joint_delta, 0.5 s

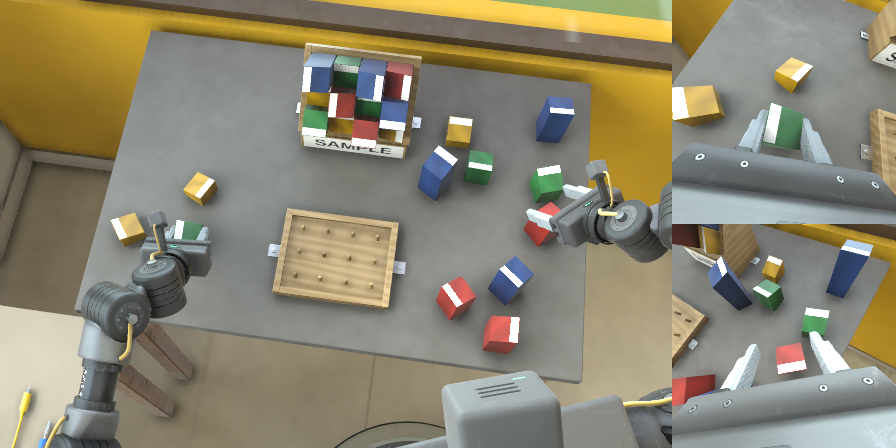R joints 36 60 -32 132 -76 -35 -64, 491 -319 121, 60 23 -76, 36 -93 0, 70. L joints 28 42 -26 103 -54 -43 -103, 612 302 41, 67 -21 -71, -29 -96 0, 43. Torso joints 703. Base. Camera 60 156 1366, 36 -8 -93, -23 -97 0

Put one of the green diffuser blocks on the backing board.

R500500500500501501499500 L551505494521412543540483
